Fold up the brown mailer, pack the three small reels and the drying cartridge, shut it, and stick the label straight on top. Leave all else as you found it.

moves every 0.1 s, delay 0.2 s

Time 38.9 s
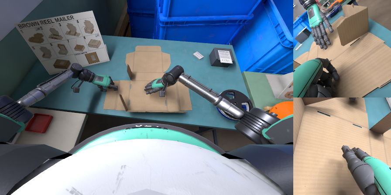C564 R522649330528595487418530548030t555604574i527643597m504653602r482645597l460623586e586584268 L441653340518598499402518502031t516485607i516422608m506457574r490460566l478461560e399572272 E500563

L505500501
L506499501
L507498501t500497499
L507497501
Rm508482516 L506495501t500495498
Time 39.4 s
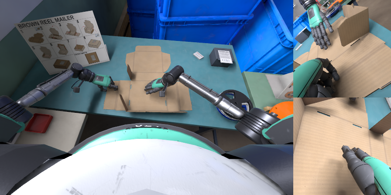C564 R522649330528595487418530548030t555604574i527643597m504653602r482645597l460623586e587584267 L442653340518598499402518502032t516487608i516422608m506457574r490460566l478461560e399572272 E500563

L507493501500501498500
Rm508483516 L508492501500501497500t499494497
L510491500500500496500
L511490500499500495500t499493496
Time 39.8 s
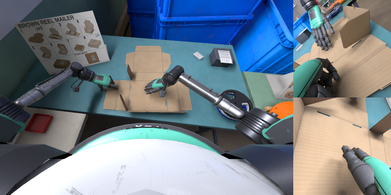C564 R522649330528595487418530548030t555604574i527643597m504653603r482645597l460623586e587584267 L442651340518598499402518503033t516487609i516422608m506457574r490460566l478461560e398572272 E500563

Rm508484515 L513489500499501493500t499492496
Rm508485513 L514488501499501491500t499492496
Rm508485514 L516488500499500490500t499492496
Rm508484514 L518488500499500489500
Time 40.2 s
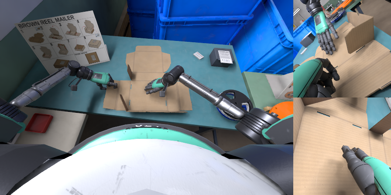C564 R522649330528595487418530549030t555604574i527643597m504653603r482645597l460623586e587584267 L443646340524597499403524502032t516486608i516422608m506457574r490460566l478461560e397571271 E500563

Rm508486513 L519490500499501486500t499494497
Rm508485514 L517494500499501484500
Rm508484514 L511500501499501488500t499500499
L506504501t499503501
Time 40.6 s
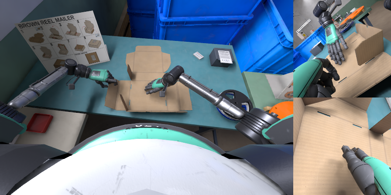C564 R522649330528595487418530549030t555604574i527643597m504653602r482645597l460623586e587584268 L447639340538593500407538502025t516479605i516422608m506457574r490460566l478461560e397572270 E500563

Lt499505502
Rm508483515 Lt499506502
Rm509482515 Lt499507502
Lt500507502
